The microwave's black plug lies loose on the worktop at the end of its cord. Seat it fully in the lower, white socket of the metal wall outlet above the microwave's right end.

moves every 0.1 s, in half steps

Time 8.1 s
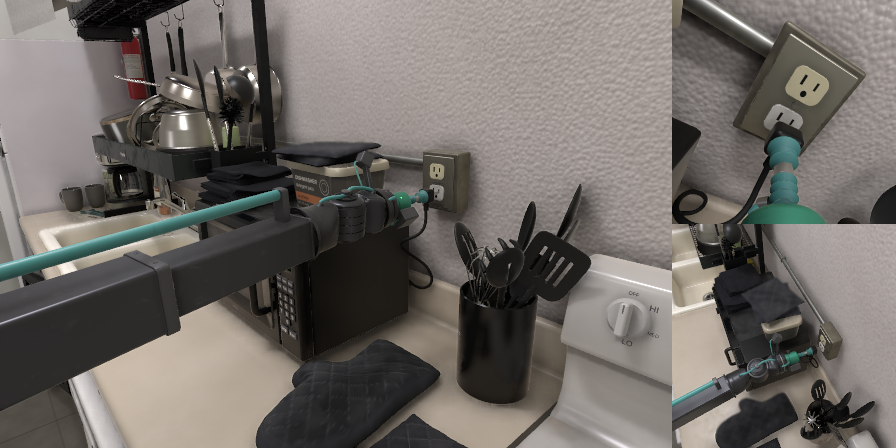C517 R544546454576500565546430445000e491547404

R520500517
R520500517
R520500517
R522500517
R527500521
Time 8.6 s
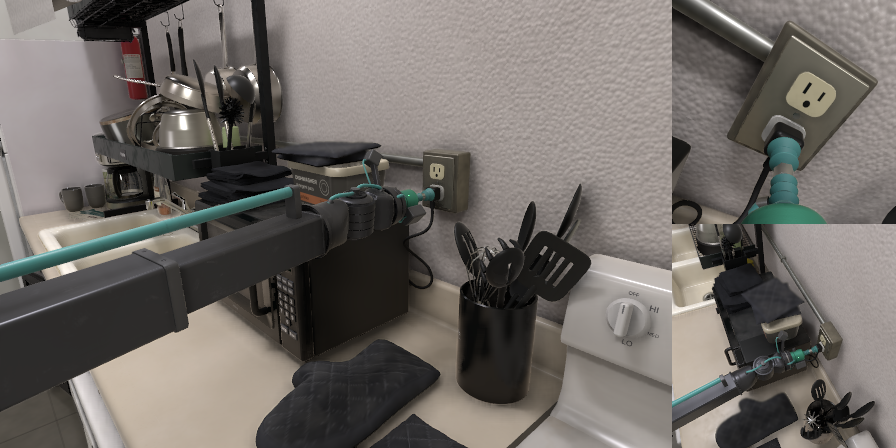C517 R547546457576500565546430445000e495547408

R530500524
R530500524
R530500524
R531500527
R533500527
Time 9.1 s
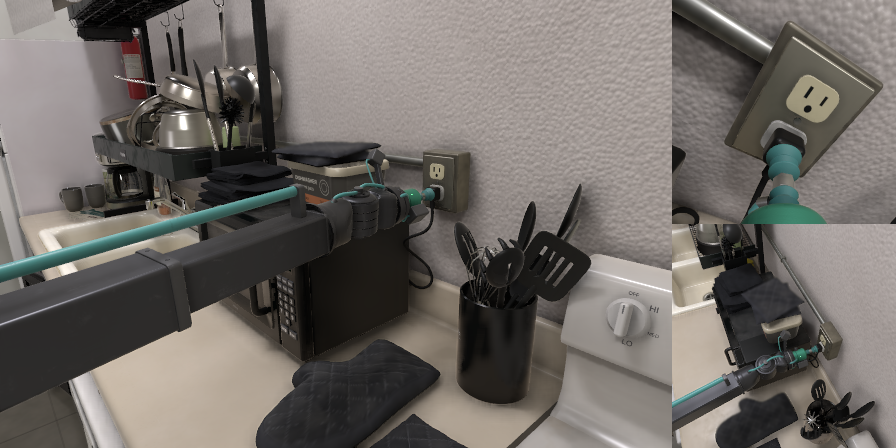C517 R549546459576499565546430445000e496548409

hold
R534500526
hold
R529500526
R520500517
R508500507
R502500501
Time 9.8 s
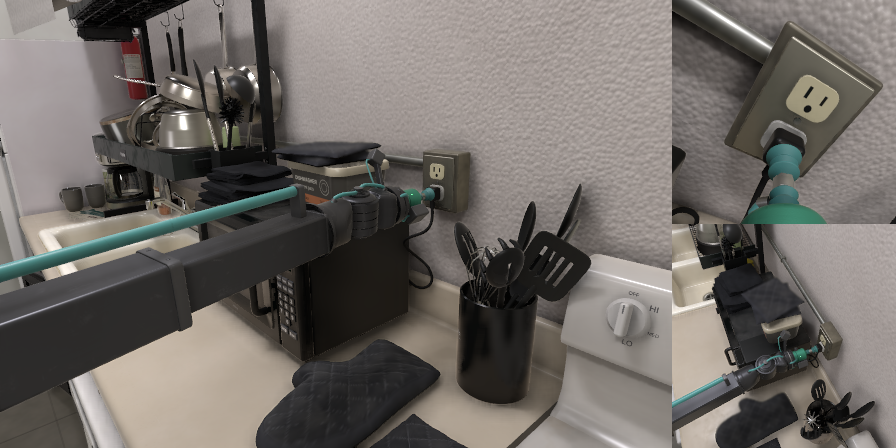C517 R549546459576499565546430445000e496547408

R497500495
R497500495
hold
R497500495
hold
R497500495500502500530
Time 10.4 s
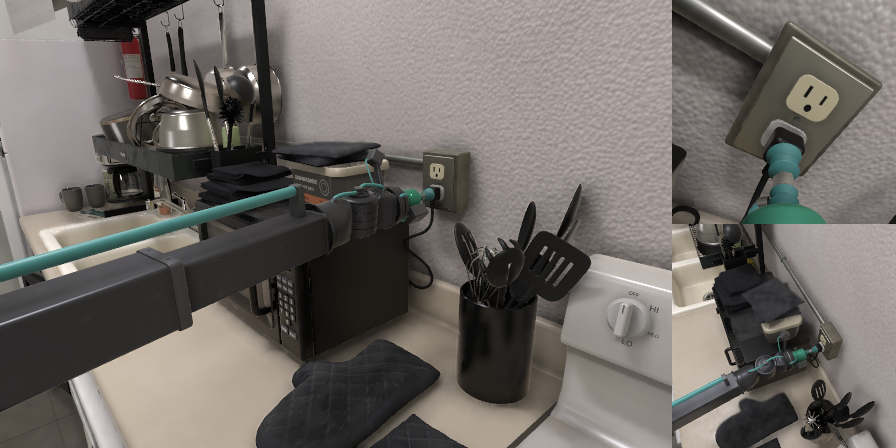C517 R548546458576499565546430445000e495547408

hold
hold
hold
hold
hold
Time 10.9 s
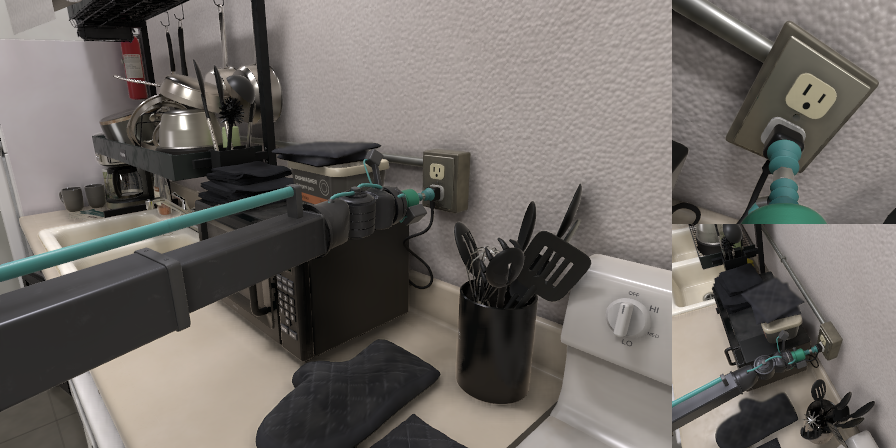C517 R548546458577499564546430445040e494547408

R501500498
R487500487
R471500474
R447500456
R430500444
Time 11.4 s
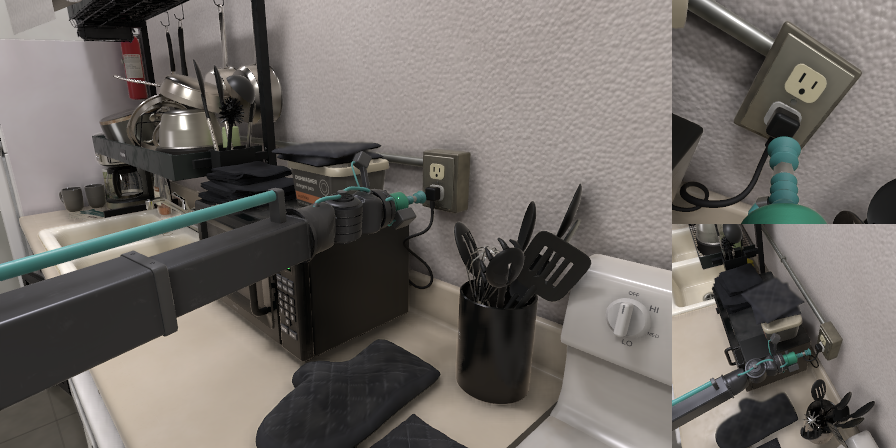C517 R542546453577499564546430445040e489547403

R432500444
R444500453
R469500473
R489500490
hold
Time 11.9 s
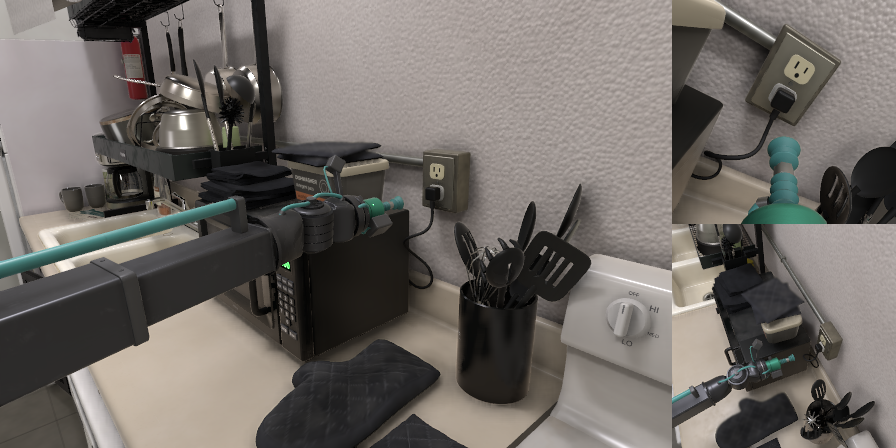C517 R531546443577499564546430445040e478547393

hold
hold
hold
hold
hold
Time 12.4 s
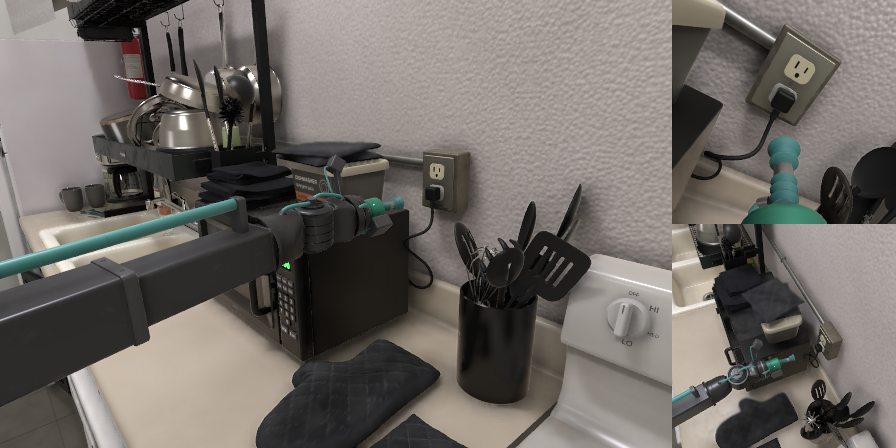C517 R531546443577499564546430445040e478547393

hold
hold
hold
hold
hold
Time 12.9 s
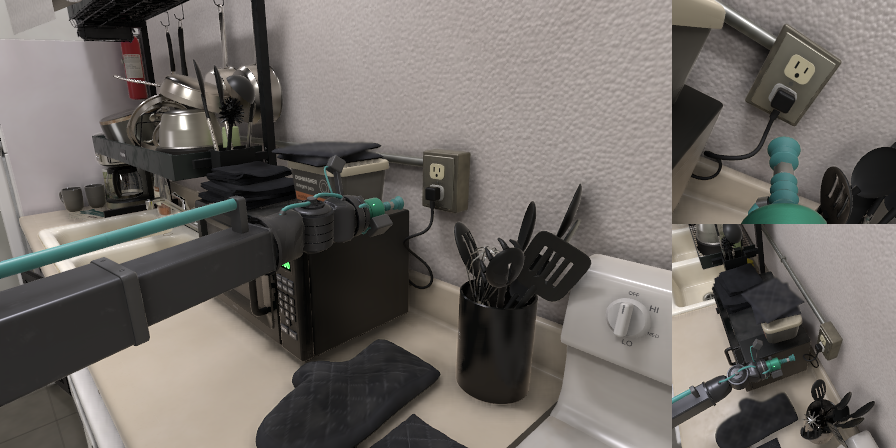C517 R531546443577499564546430445040e478547393

done
